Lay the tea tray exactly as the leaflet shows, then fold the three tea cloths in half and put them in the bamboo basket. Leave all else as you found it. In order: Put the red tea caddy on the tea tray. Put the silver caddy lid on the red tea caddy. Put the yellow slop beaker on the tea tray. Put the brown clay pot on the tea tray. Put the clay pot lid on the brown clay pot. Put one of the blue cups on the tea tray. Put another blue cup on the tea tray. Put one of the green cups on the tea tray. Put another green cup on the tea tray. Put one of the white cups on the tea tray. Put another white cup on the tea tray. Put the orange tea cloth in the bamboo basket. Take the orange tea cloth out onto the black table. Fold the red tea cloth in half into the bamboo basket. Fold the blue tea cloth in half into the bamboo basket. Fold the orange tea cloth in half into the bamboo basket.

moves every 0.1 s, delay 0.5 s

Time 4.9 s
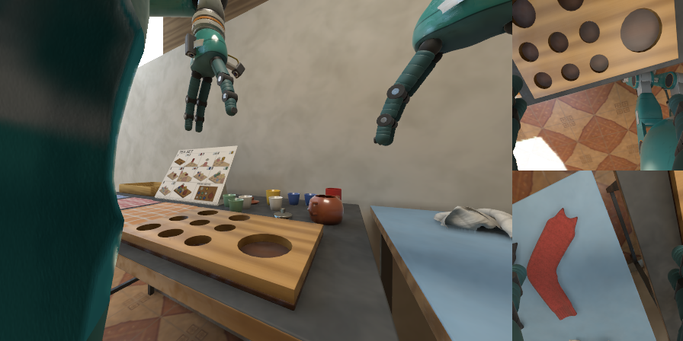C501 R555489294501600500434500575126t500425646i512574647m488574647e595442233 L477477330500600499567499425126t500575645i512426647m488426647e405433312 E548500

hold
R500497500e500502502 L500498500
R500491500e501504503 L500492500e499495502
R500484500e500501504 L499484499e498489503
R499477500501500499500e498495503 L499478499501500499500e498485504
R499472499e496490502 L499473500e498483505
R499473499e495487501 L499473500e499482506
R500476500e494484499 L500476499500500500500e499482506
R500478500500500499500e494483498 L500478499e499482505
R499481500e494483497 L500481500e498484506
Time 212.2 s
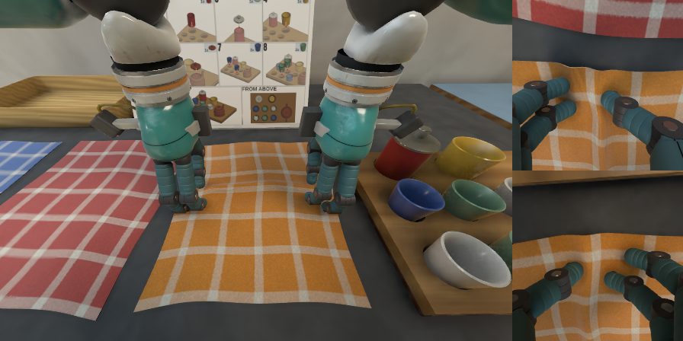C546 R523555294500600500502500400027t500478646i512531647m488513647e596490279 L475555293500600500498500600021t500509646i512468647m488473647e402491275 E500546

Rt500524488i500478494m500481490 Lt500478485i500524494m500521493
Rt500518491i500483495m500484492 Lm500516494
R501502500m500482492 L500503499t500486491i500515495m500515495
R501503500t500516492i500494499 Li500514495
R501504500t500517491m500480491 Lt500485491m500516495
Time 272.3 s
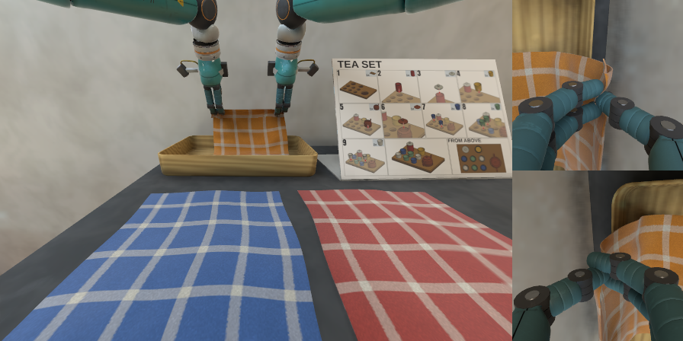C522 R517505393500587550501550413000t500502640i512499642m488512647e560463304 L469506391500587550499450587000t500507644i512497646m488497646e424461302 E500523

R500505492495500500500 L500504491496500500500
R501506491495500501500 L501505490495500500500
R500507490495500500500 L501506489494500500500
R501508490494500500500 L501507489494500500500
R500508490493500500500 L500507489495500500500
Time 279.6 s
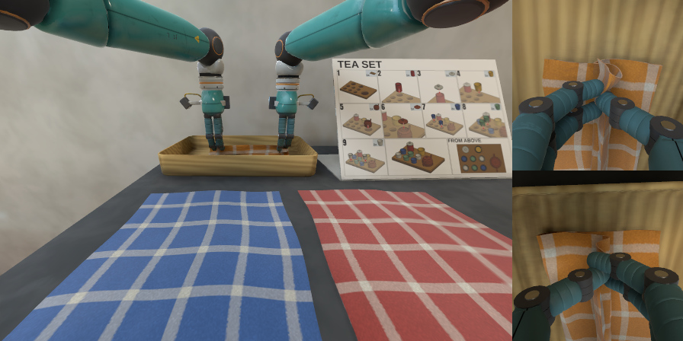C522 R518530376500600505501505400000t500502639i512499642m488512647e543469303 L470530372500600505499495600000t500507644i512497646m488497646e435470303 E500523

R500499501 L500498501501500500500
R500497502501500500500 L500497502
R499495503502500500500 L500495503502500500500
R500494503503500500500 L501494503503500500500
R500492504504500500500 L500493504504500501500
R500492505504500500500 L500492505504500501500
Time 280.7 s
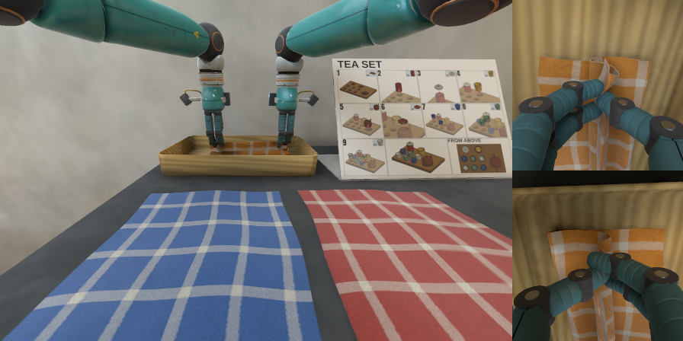C522 R518526379500599511501511401000t500502639i512499642m488512647e548468304 L470526375499599511499489599000t500507644i512497646m488497646e433468303 E500523

R500487508506500500500 L500487508506500500500
R499487508506500500500 L500488508506500500500
R500487508507500500500 L500488508507500500500
R500487508507500500500 L500487508507500500500
R500487508506500500500 L500487508507500500500
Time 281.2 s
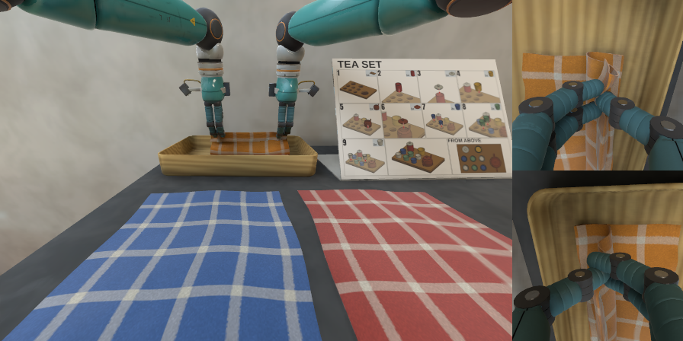C522 R518520383500598521501521402000t500502639i512499642m488512647e552466304 L470520379500598522499478598000t500507644i512497646m488497646e430465303 E500523

R500487508507500500500 L500488508507500500500
R500487508507500500500 L499488509507500500500
R501488508507500500500e506493501 L500488509507500500500
R499489508507500500500 L500489509507500500500
R500492509507500500500 L500494509507500500500
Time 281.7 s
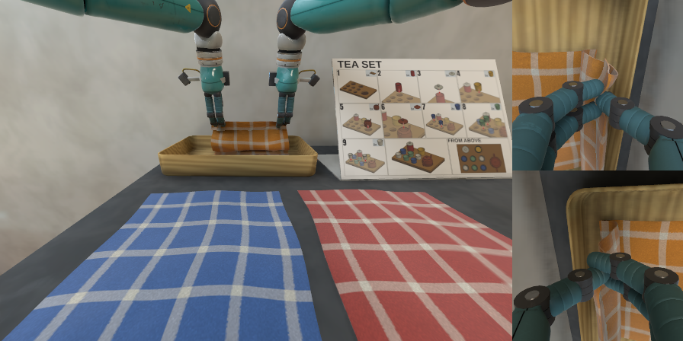C522 R517512388500594533501533406000t500502639i512499642m488512647e555464304 L470512384499594534499466594000t500507644i512497646m488497646e427462303 E500523

R500497509506500500500 L500499509506500500500
R500502509505500501500 L500503508505500500500
R500505508504500500500 L500505507504500500500
R500506506504500500500 L500506506503500500500
R499505505503500500500 L499506506503500500500
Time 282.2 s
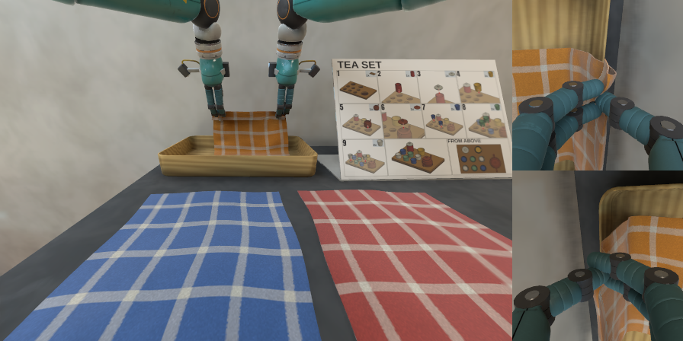C522 R517506392500589546501546411000t500502639i512499642m488512647e558462304 L470507389499589546499454589000t500507644i512497646m488497646e425461302 E500523

R500505505502500500500 L500505505
R500504504502500500500 L500504504502500500500
R501503503 L500502503
R501502502501500500500 L500502502501500500500
R500501501
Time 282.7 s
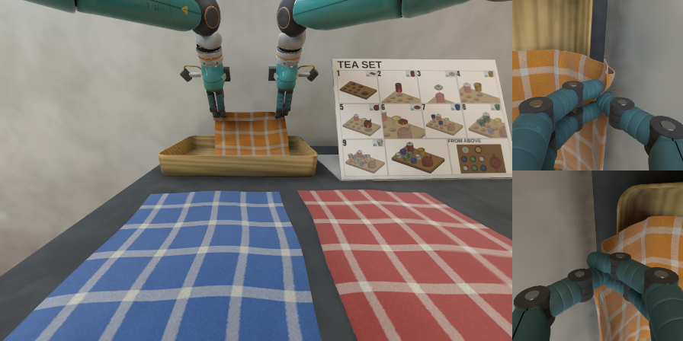C522 R517508397500585552501552415000t500502639i512499642m488512647e559464304 L470509393499585553500447585000t500507644i512497646m488497646e425463302 E500523

hold
hold
hold
R500501499 L500501499
R500502498499500500500 L500502498499500500500
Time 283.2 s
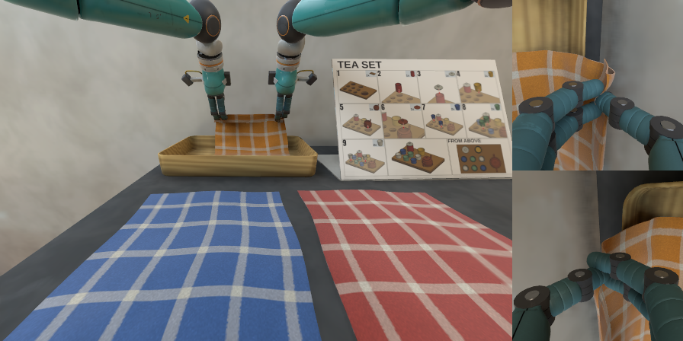C522 R517510398500584554501554416000t500502639i512499642m488512647e558465304 L470511395499584554500446584000t500507644i512497646m488497646e426464303 E500523

R500504497498500500500 L499503497498500500500
R500505496497500500500 L500504496497500500500
R500506495496500500500 L500506495496500500500
R500506494496500500500 L500507493496500500500
R500508493495500500500 L500508492495500500500
R500509492494500500500 L500508492494500500500
R500509491494500500500 L500509492494500500500
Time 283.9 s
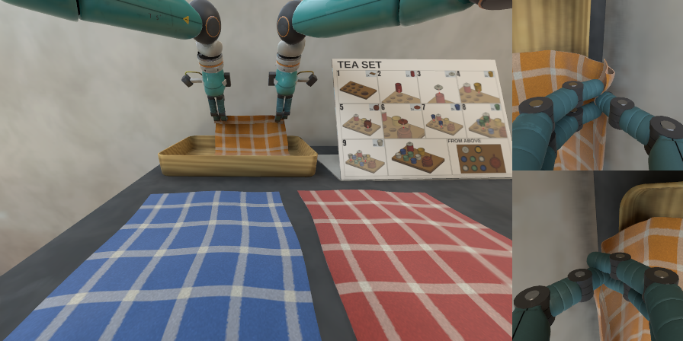C522 R517511397500585553501553415000t500502639i512499642m488512647e558465304 L470512394499585553500447585000t500507644i512497646m488497646e426464303 E500523

R500509491494500500500 L500509491494500500500
R500509491494500500500 L500509491494500499500
R500509492494500500500 L500509491494500500500
R500510492494500500500 L500509491494500500500
R501510491494500500500 L500509491494500500500
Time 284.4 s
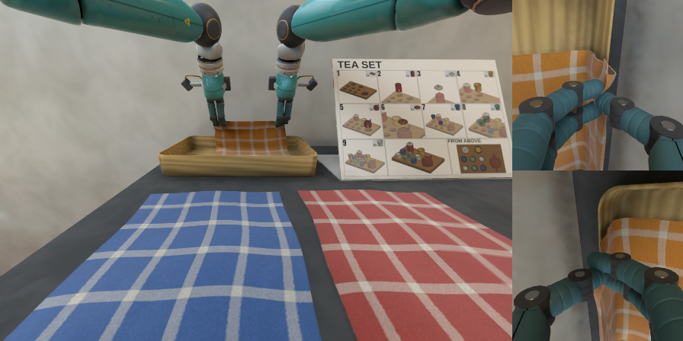C522 R518515393500590544501544410000t500502639i512499642m488512647e557467304 L470516389499590545500455590000t500507644i512497646m488497646e427465303 E500523

R500510491494500500500 L500509491494500500500
R500509491494500500500 L500509491494500500500
R500509491493500500500 L500509492493500500500
R500509492493500500500 L500509492493500500500
R500509492494500500500 L500509491493500500500
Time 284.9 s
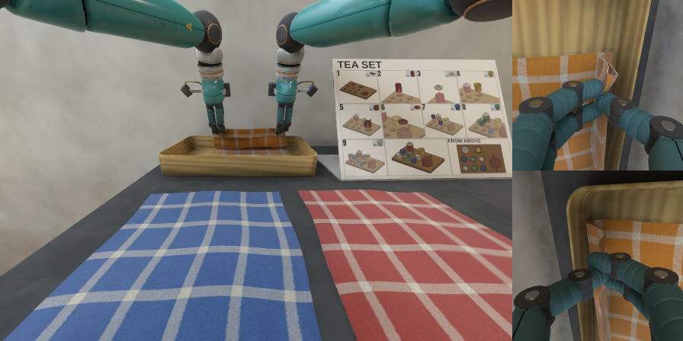C522 R518520388500594534501534406000t500502639i512499642m488512647e555468304 L470521384500594534499466594000t500507644i512497646m488497646e427467303 E500523

R500509492494500500500 L500509491494499500500
R501509492494500500500 L500508492494500500500
R500507493494500500500 L500507494494500500500
R500507494495500500500 L501506494495500500500
R500505495496500500500 L500505495496500500500
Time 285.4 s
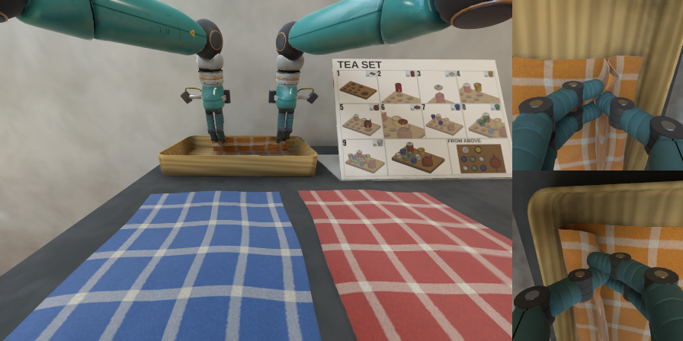C522 R518526383500598522501522402000t500502639i512499642m488512647e552470304 L470526379500597522500478597000t500507644i512497646m488497646e430469303 E500523

R500505495497500499500 L500505495497500500500
R500504496497500499500 L500504496497500500500
R500504497497500500500 L500503497497500500500
R499502498 L500502498
R500501499 L500501499
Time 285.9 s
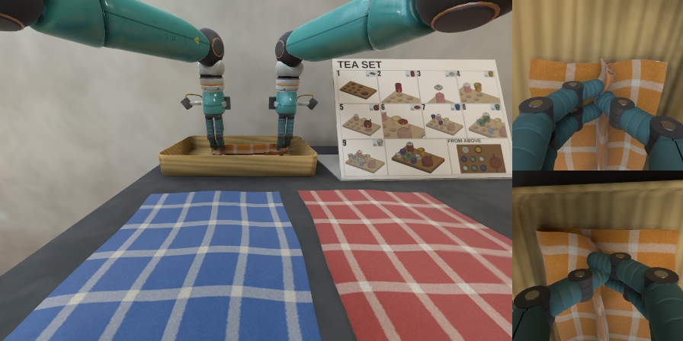C522 R518530379500599512501512401000t500502639i512499642m488512647e546470303 L470530375500599512499488599000t500507644i512497646m488497646e433470303 E500523

hold
hold
hold
hold
L500501500
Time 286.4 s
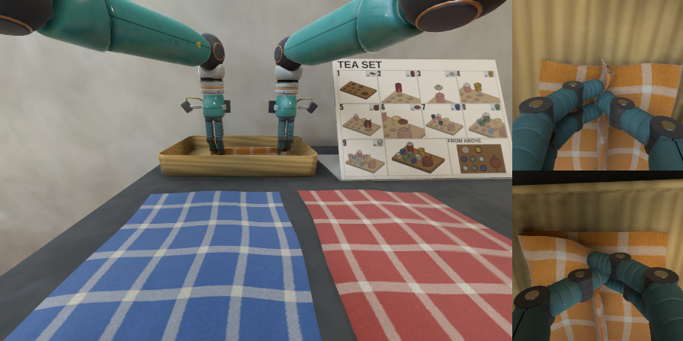C522 R517532377500600507501507400000t500502639i512499642m488512647e544470303 L470532373500600507499493600000t500507644i512497646m488498646e434471303 E500523

R500501500
R500502500 L500501500
L500501500
R500501500 L500502500
hold
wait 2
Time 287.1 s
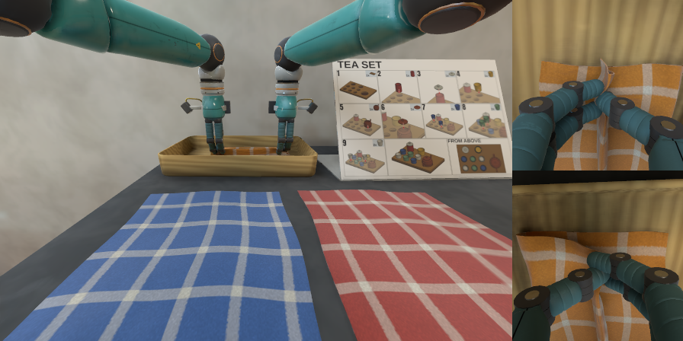C522 R518532377500600507501507400000t500502639i512499642m488512647e544471303 L470532373500600508499492600000t500507644i512497646m488498646e434471303 E500523

L500500500499500500500
R500501499499500500500 L500501499
R501501498 L500501498499500500500
R500501497499500500500 L499501497498500500500
R500501496 L500502498497500500500
R500501496499500500500 L500503498
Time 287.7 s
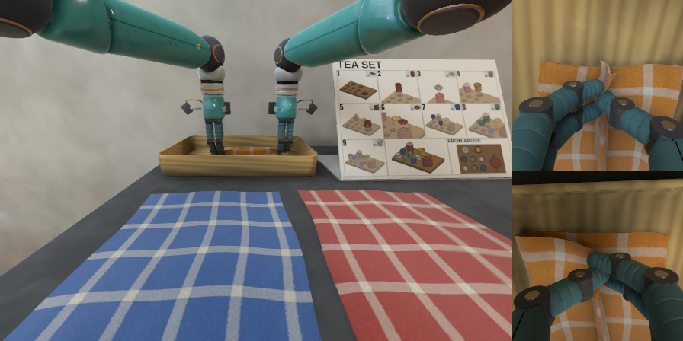C522 R518533377500600507501507400000t500502639i512499642m488512647e544471303 L470533373500600507499493600000t500507644i512497646m488498646e435471303 E500523

R501502497 L501503499498500500500
R500503499 L499503501
R500503501 L500503502
R500503502 L500503502499500500500
R500502502 L500503502
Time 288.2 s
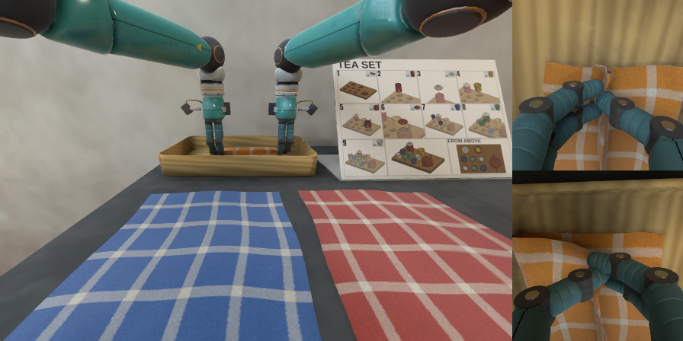C522 R518533375500600506501506400000t500502639i512499642m488512647e546472303 L470534372500600504499496600000t500507644i512498646m488498646e436471303 E500523

R500502501
R500502501 L500501501
L500501500
hold
hold
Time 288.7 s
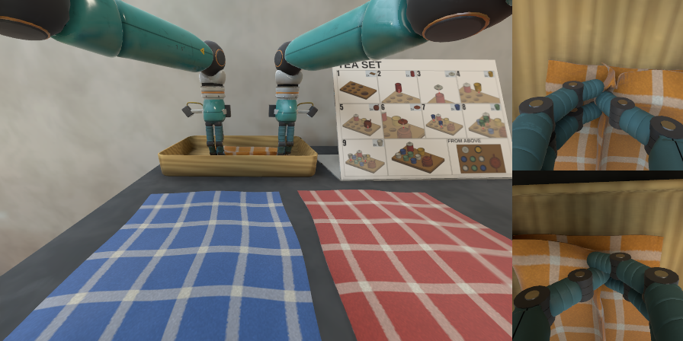C522 R518535375500600505501505400000t500502639i512499642m488512647e544472303 L470535372500600502499498600000t500507644i512498646m488498646e440472303 E500523

hold
hold
L500501500
R500501500
L500502500
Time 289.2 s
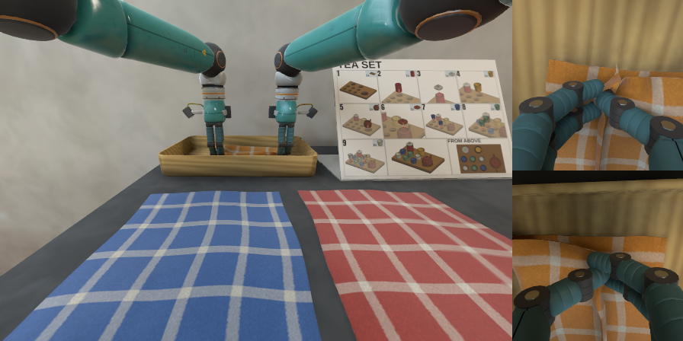C522 R518535376500600505501505400000t500502639i512499642m488512647e543472303 L470536373500600502499498600000t500507644i512498646m488498646e441472303 E500523

hold
R500501500
L500502500
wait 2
L500501501
R500500500 L500500501
R500498500 L500499500
R500497500 L500497500
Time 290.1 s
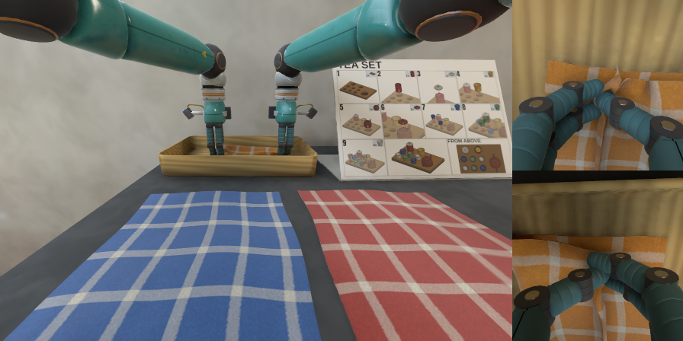C522 R518535376500600505501505400000t500502639i512499642m488512647e543472303 L470536373500600502499498600000t500507644i512498646m488498646e441472303 E500523

R500495500 L500496500
R500494499 L500494500
R501494499 L500494500
R501495498 L500494500499500499500
R500495497 L500494500
R500497497499500500500 L500495499
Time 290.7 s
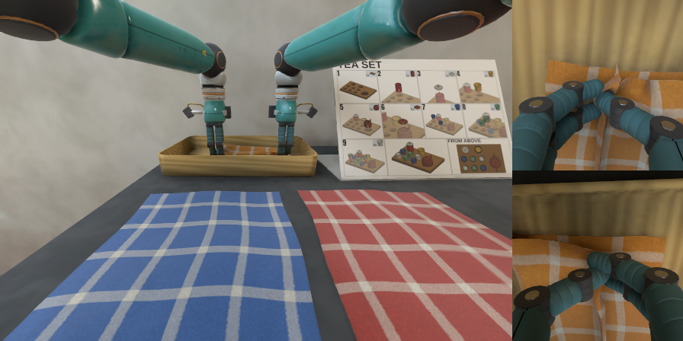C522 R518535375500600505501505400000t500502639i512499642m488512647e545472303 L470535373500600502499498600000t500507644i512498646m488498646e441471303 E500523

R500498496498500500500 L500496498
R499499496498500500500 L499498497499500500500
R500499497 L499499497
R500500497499500500500 L500500497
R500500497 L500500498499500500500
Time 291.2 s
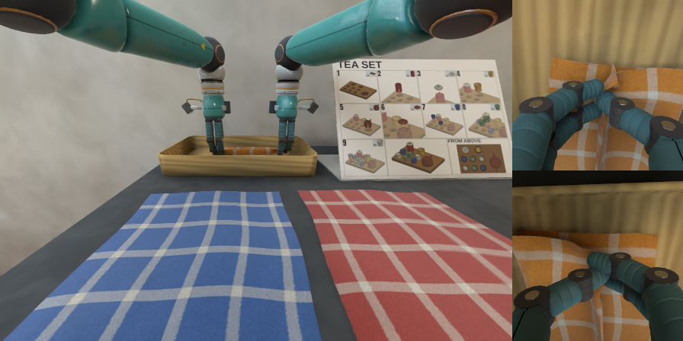C522 R518532374500600505501505400000t500502639i512499642m488512647e548471303 L470532373501600501499499600000t500507644i512498646m488498646e440470303 E500523

R500500498499500500500 L500500499
R501500500
hold
hold
hold
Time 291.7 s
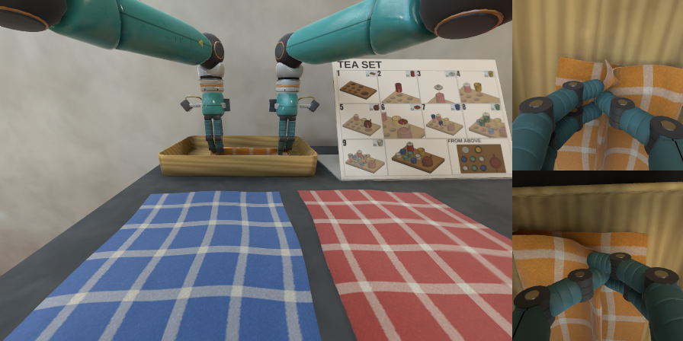C522 R518531372500600503501503400000t500502639i512499642m488512647e549472303 L470531371501600500499500600000t500507644i512498646m488498646e439470303 E500523

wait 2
R500501500 L500501500
R500502500 L500502500501500501500
R500503500 L500503500
R499504500 L500504501
R499504501 L500504502
R500503502501500500500 L500503503
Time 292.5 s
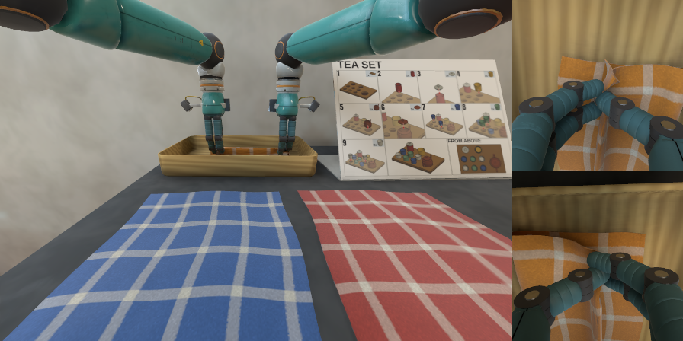C522 R518531372500600502501502400000t500502639i512499642m488512647e549471303 L470531371501600499499501600000t500507644i512498646m488498646e439470303 E500523

R500502503 L500502503
R501502503 L500502503
R500502503501500500500 L500502503
R500502503 L499502504
R500503503501500500500 L500503504
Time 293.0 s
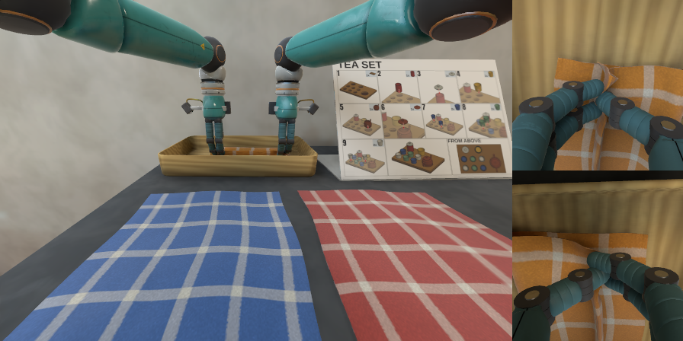C522 R517533373500600502501502400000t500502639i512499642m488512647e548472303 L470533372500600500499500600000t500507644i512498646m488498646e440470303 E500523

R499502504502500500500 L500504503
R500502503 L500505503
R500500500500500500500 L500500500
L501498498
hold
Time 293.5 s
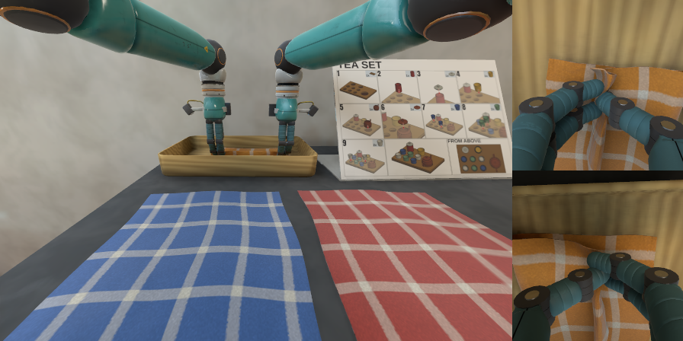C522 R518534374500600504501504400000t500502639i512499642m488512647e545472303 L470534374500600500499500600000t500507644i512498646m488498646e447470303 E500523

hold
L500500500
hold
hold
R500501500501500500500 L500502499
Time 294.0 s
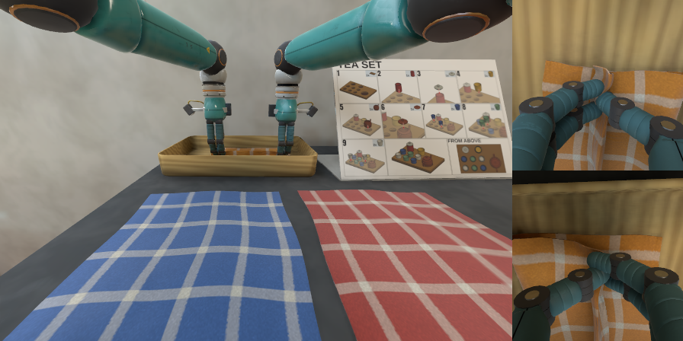C522 R517534375500600505501505400000t500502639i512499642m488512647e546472303 L470534374500600500499500600000t500507644i512498646m488498646e447470303 E500523

R500502501 L500504500
R500503501 L500504501
R500502501 L500504501
R500502501 L500504501
R500503502 L500504501
L500503500
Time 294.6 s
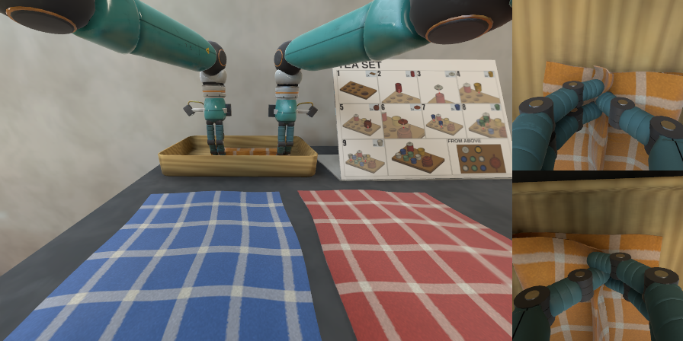C522 R518535375500600506501506400000t500502639i512499642m488512647e547473303 L470535374500600500499500600000t500507644i512498646m488498646e447471303 E500523

L500501500
R500501501m500485493
hold
hold
Rt500477507i500518504m500505500 Lt500478487i500518490m500517490
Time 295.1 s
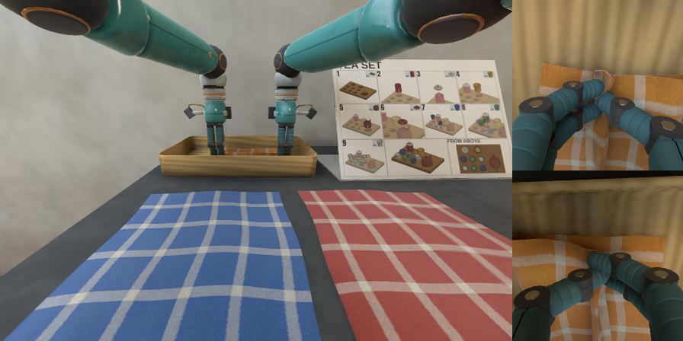C522 R518536376500600506501506400000t500502639i512499642m488512646e544473303 L470536374500600500499500600000t500507644i512498646m488498646e450471303 E500523

Rt500465507i500523504m500515500 Lt500492494i500503496m500503496
Rt500460507m500518500 Lt500511500i500484500m500484500
R500500500t500474502i500520503m500514500 Lt500520502i500479501m500479501
Rt500496500i500515502m500508500 Lt500522502i500476501m500476501
Rt500506499i500513501m500502500 Lt500514502i500482501m500485501
Rt500507498i500497500m500495499 Lt500505500i500486500m500491500
Rt500515495i500486497m500486497 Li500491500m500495500
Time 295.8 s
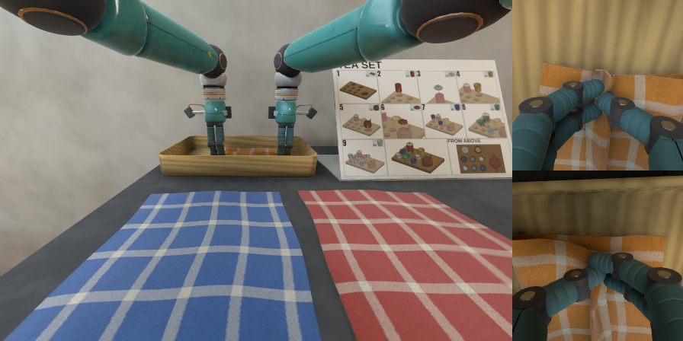C522 R518536376500600506501506400018t500481645i512512645m488519646e544473303 L470536374500600500499500600000t500507643i512497645m488496645e449471303 E500523

Rt500522492i500477494m500478494 Li500495500
Rt500518494i500482495m500483496 L500501500t500495499i500504500m500503500
Rt500492504i500514503m500508503 Lt500489498i500511499m500509499
Ri500520505 Lt500483495i500517497m500515497
Ri500518505 Lt500485495i500515497m500514497
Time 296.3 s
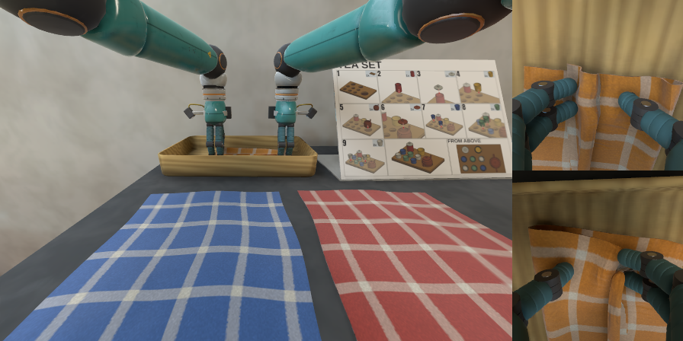C522 R518535375500600506501506400037t500471645i512524646m488528646e544473303 L470536374500600500499500600038t500528645i512471646m488473646e449471303 E500523

R500501500i500510502m500506501 L500501501t500492498i500509499m500508499
Ri500507501m500503500 Lt500500501i500503500
Ri500507501 L500501500t500503503i500500502m500500502
Lt500503502i500499501m500499501
R500501500i500506501 Lt500503502i500499501
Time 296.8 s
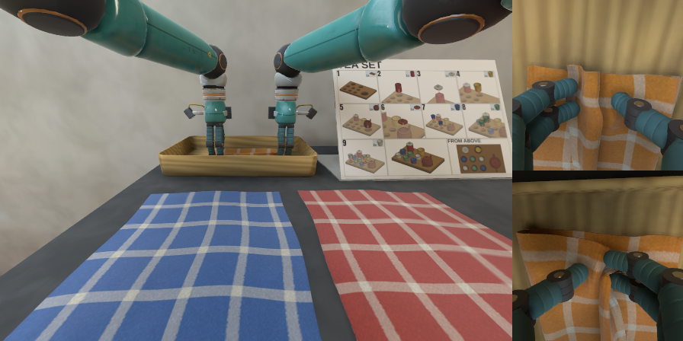C522 R518536376500600506501506400028t500476645i512520645m488523646e544473303 L470536374500600500499500600017t500515642i512480644m488482644e449471303 E500523

L500502500m500498501
Lt500502501i500498501
Rm500499500 Lt500502501
R500501498i500504502 L500501499m500498501
R500501496m500498500 L500501498t500502501
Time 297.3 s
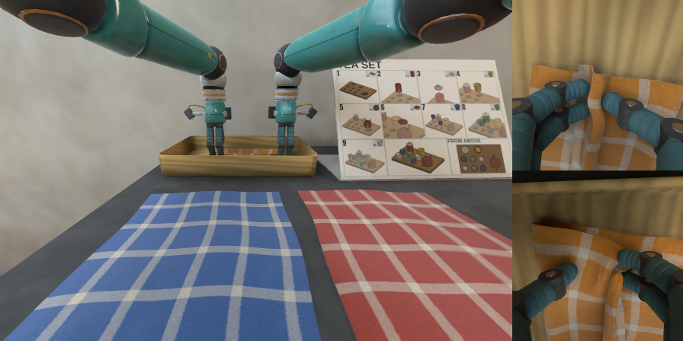C522 R518535375500600506501506400036t500473646i512526646m488527647e544473303 L470536374500600500499500600012t500514643i512485645m488486645e450471302 E500523

R500501496 L500502497t500502501i500498501m500498501
R500502496i500503501 L500501497
R500502496i500503501 L500501497
R500502496i500503501 L500502497i500498501
R500501496 L500501497
R500501495i500503501 L500501497
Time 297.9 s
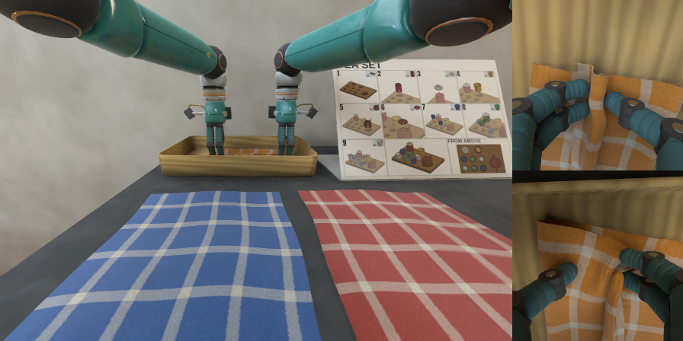C522 R518535374500600506501506400037t500473646i512527647m488527647e548474303 L470536374500600500499500600014t500516644i512485645m488485645e446472303 E500523

R500502495 L500502497
R500501496 L500501496
R500501496
R500501496i500503500 L500501497
R500501496 L500501497
